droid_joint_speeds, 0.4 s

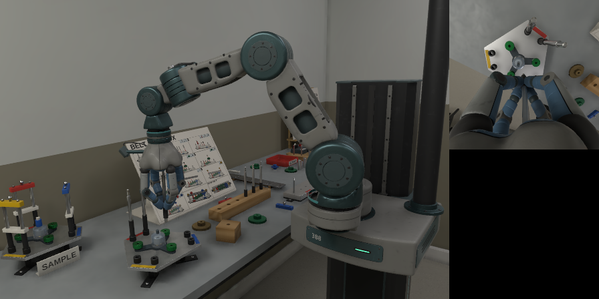R joints -15 84 24 90 1 66 123, 365 -344 173, -1 0 -100, -97 22 1, 6, tips 0 -13 156, 13 0 157, 0 12 157, -12 0 157. Torso joints 586. Base. Camera 901 335 492, -74 -64 -22, -65 76 -4

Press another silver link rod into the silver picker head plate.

[0.04, -0.48, 0.28, -0.30, -0.01, 0.01, 0.28, 1.00, 0.000, 0.000, 0.000, 0.000, 0.000, 0.000, 0.000, 0.000, 0.000, 0.000, 0.000, 0.000, 0.000, 0.000, 0.000, 0.000]
